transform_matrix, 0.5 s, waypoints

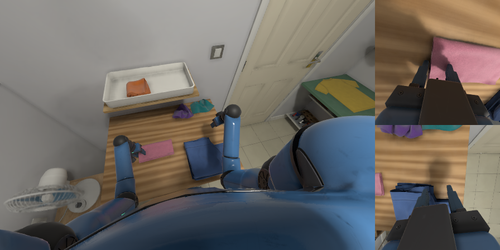R 491 -317 943, 33 6 -94, 18 -98 0, 47. L 484 223 778, 0 -17 -98, 0 -98 17, 46. Base. Camera 98 -18 1629, 53 -14 -84, -26 -97 0
right matrix: 0.926 0.178 0.334 0.491 0.168 -0.984 0.060 -0.317 0.339 0.001 -0.941 0.943; gripper: 0.047
left matrix: 1.000 0.004 0.001 0.484 0.005 -0.985 -0.173 0.223 0.000 0.173 -0.985 0.778; gripper: 0.046
base: 0.000 0.000 0.000

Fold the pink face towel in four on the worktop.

left matrix: 1.000 0.005 0.001 0.484 0.005 -0.985 -0.173 0.217 0.000 0.173 -0.985 0.775; gripper: 0.030
